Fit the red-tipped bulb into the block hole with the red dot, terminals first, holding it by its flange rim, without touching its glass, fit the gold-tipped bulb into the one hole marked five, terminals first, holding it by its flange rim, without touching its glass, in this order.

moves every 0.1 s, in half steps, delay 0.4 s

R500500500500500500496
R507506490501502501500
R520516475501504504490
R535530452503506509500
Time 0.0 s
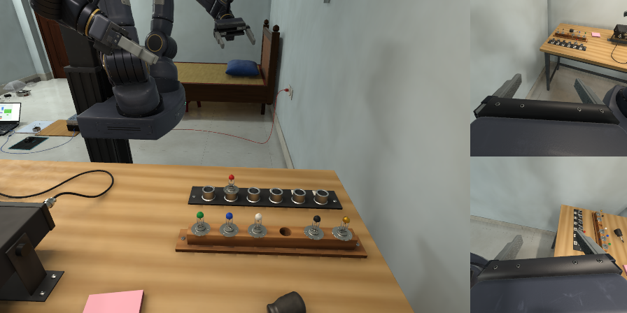C530 R455530415584554508520482404110e408459478 L505531513533545417406509468110e428462591

R549540436505508511484
R558546425505510514500
R559548423504510513493
R561550422504510513500
R559550420505510514493
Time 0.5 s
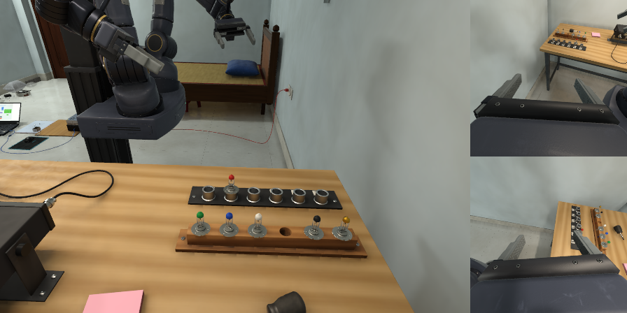C530 R460535408582558506518485403094e409458472 L506531513533545417406509468110e428462591

R558548422504512516500
R559548423504512516493
R562550423504512513500 L499498501
R559554426504512513494
R555562439504510516500
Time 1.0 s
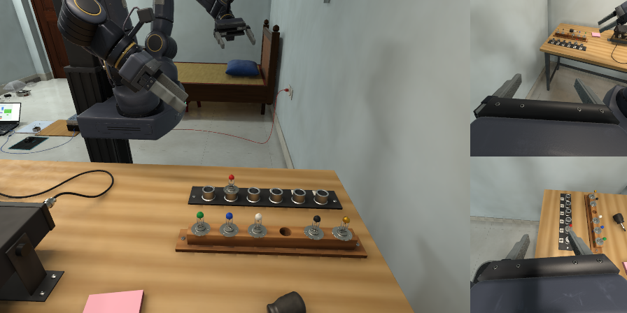C530 R477548387574567503511493401080e415459445 L506531512533545417406509468110e428462591

R553572454504510516497
R541566474503510511500
R526550489501508507500
R511528497501504504500
R503510500
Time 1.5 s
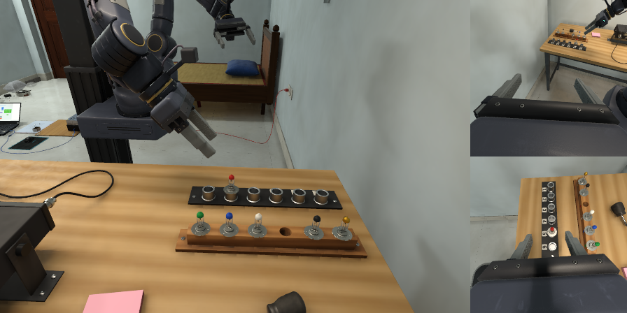C530 R493564368564577500503498400064e424467422 L506531512533545417406509468110e428462591

hold
hold
hold
hold
R497496503
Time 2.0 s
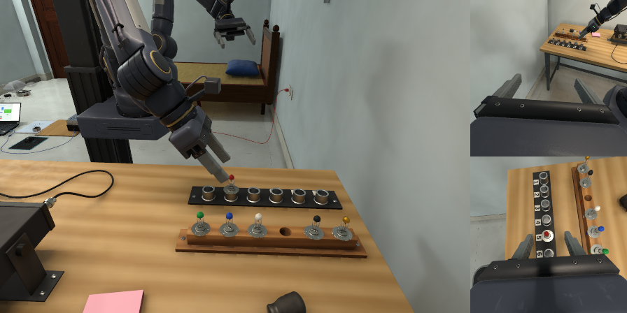C530 R499574366560580499498500400064e431474414 L506531512533545417406509468110e428462591

hold
R497496503
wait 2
R499502501500500500492
R506520503
R514542506500500500482
R518556507
R518560507
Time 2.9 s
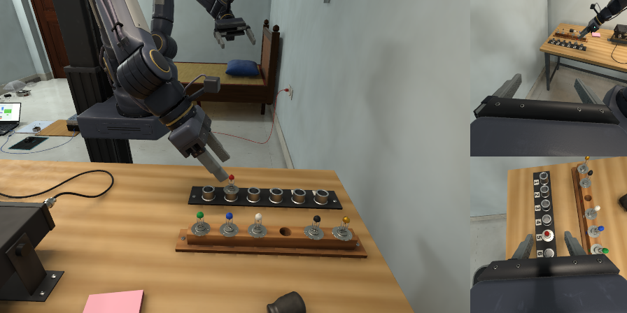C530 R498573366560580499498500400064e431473414 L506531512533545417406509468110e428462591

R511548503e506528469
R506534503
R501514501
R500502503
hold
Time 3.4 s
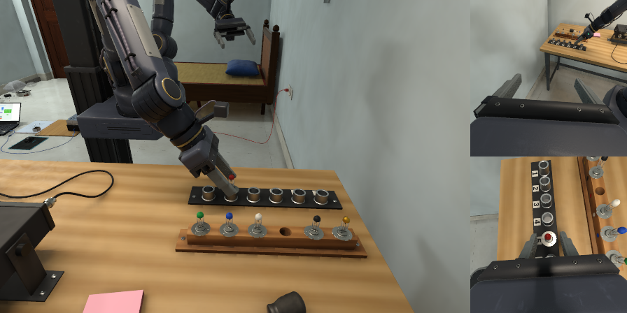C530 R503586367560580500498501400046e435479408 L506531512533546417406509468110e428462591

R497498503500500500472
hold
hold
hold
hold
hold
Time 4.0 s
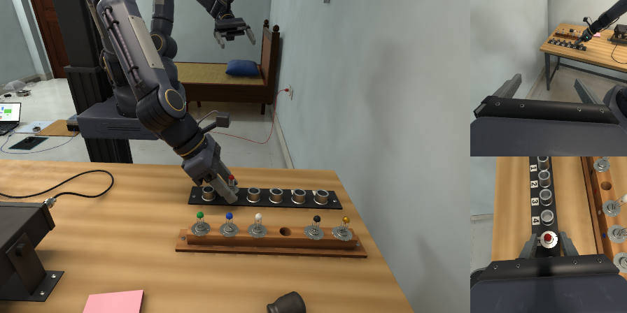C530 R503590367560580499498500400046e435482405 L506531512533545417406509468110e428462591

R499494501
R499482501
R499464501
R500438500
R506420492
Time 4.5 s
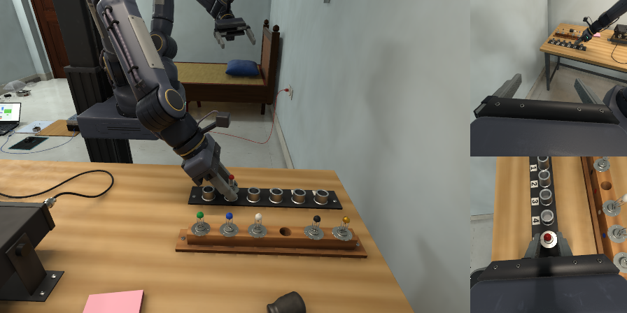C530 R503590367560580499498500400031e435482405 L506531512533546417406509468110e428462591

R526428466
R546446439
R561474419
R567490411
R568500409
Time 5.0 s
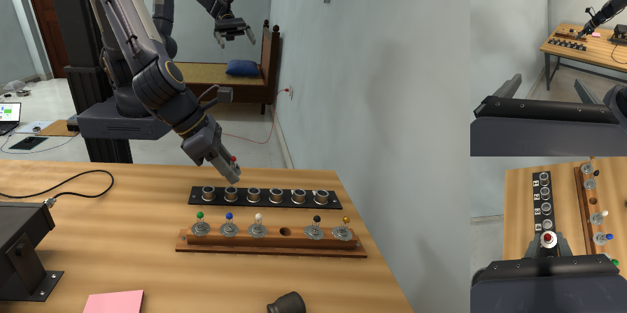C530 R504576366560580499498500400031e434476411 L506531512533545417406509468110e428462591

R565506415
R549530436
R530550459
R512548480
R503534494
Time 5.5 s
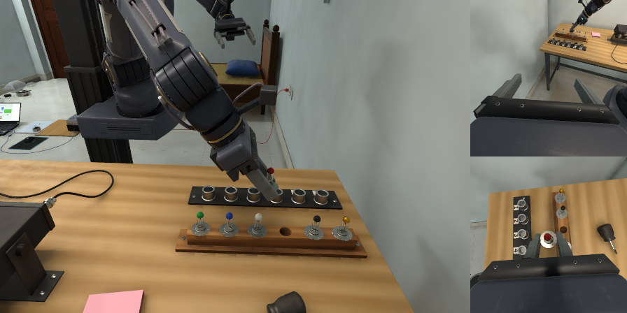C530 R521571343559581500499501400031e446487403 L506531512533545417406509468110e428462591

R499516501
hold
hold
hold
R497502503
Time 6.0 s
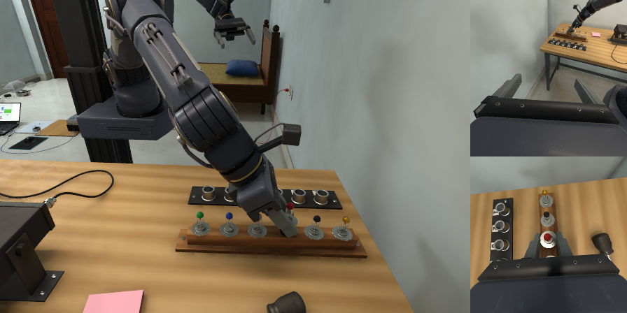C530 R528582335560580499498501400031e453502396 L506531512533545417406509468110e428462591

R497506503
R497508503
R499506501
R499506501
R499508501
R497508503
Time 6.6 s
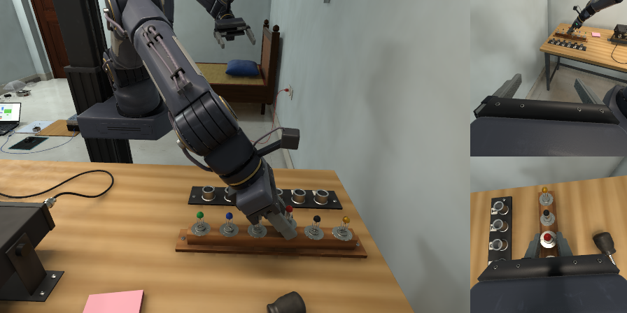C530 R527583335560580499498500400031e453503395 L506531512533546417406509468110e428462591

R497506503
R499506501
R499506501
R499508501
R499506501
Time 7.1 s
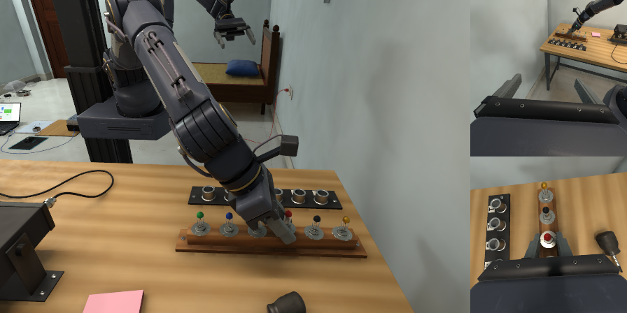C530 R527586336560580499498501400031e454504395 L506531512533546417406509468110e428462591

hold
hold
R497500503500500500513
hold
hold
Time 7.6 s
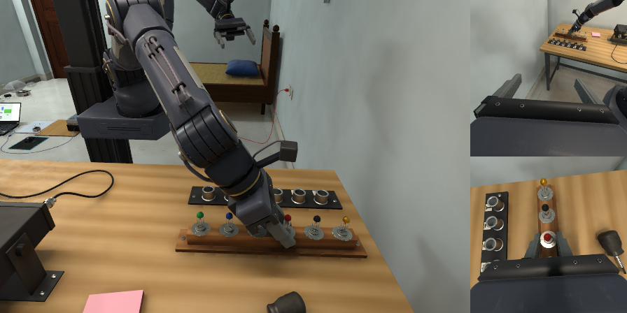C530 R527588335560580499498500400031e454505394 L506531512533545417406509468110e428462591

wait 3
R499484501500500500507
R499464501
R511444500499500499500
R531430501499500496500
R557444501499500496500
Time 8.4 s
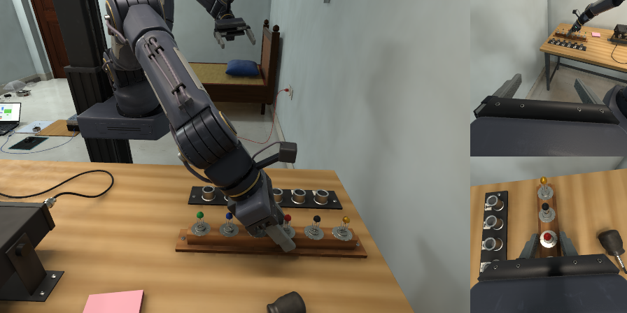C530 R527589336560580499498500400044e454505394 L506531512533546417406509468110e428462591

R578470500499500496500
R582494501
R562500501500500497500
R538498502
hold
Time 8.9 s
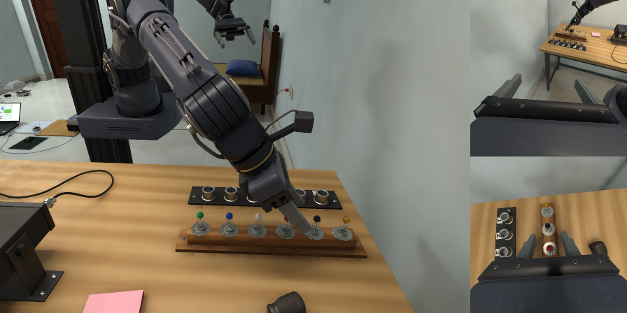C530 R534576335561579499498500400051e456503397 L506531512533545417406509468110e428462591

hold
hold
R499498501
R504508501500500500497
R511524500
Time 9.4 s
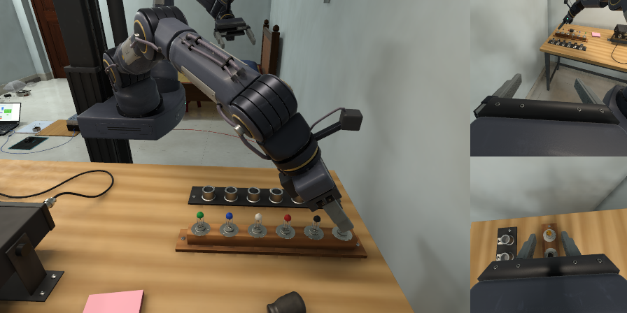C530 R548575335562578499498500400051e465513397 L506531512533546417406509468110e428462591

R516538502
R517542500
R513538502499500499496
R508532503
R504518501
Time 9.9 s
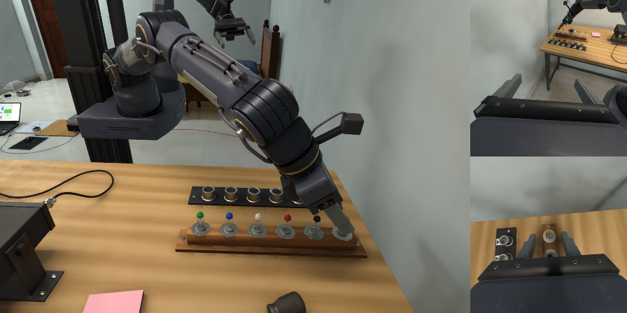C530 R549578335562578499498500400051e466516397 L506531512533545417406509468110e428462591

R499506501
hold
R499496501
R500498503500500500473
hold
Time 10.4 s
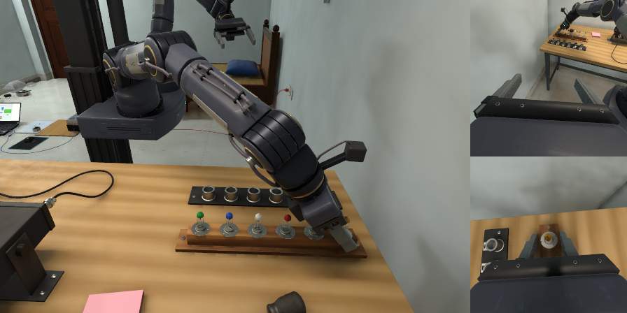C530 R553588335563578499498500400045e468524396 L506531512533546417406509468110e428462591

hold
hold
hold
hold
hold
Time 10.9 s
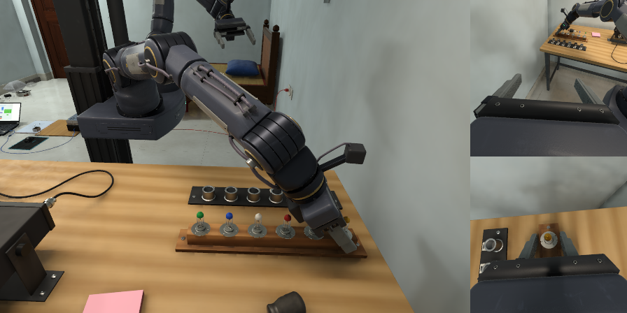C530 R553588335563578499498500400045e468525396 L506531512533546417406509468110e428462591

hold
R499488501
R499474501
R497452503
R493432504
R480428514
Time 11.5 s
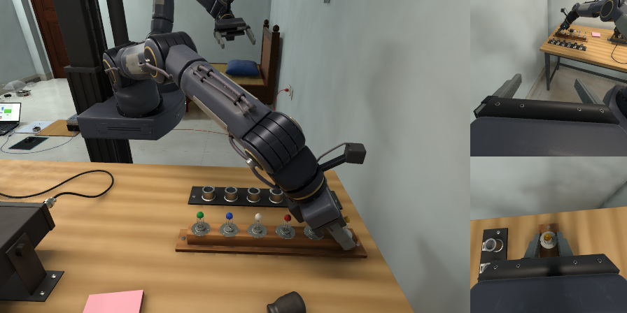C530 R553588335563578499498500400032e468525396 L506531512533546417406509468110e428462591

R457446530
R437462541
R421478551
R414492558
R408498564
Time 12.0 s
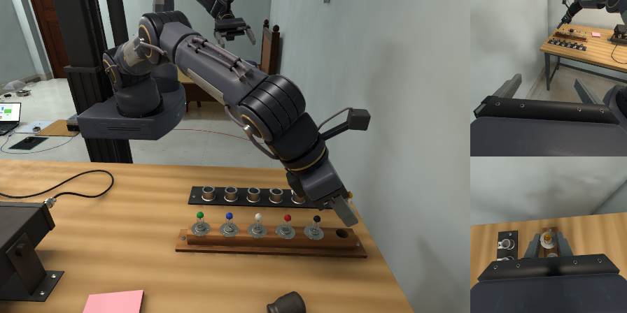C530 R550574337563578498498500400032e466515397 L506531512533546417406509468110e428462591

R408500564
R406500564
R407500562
R413506559
R418518554
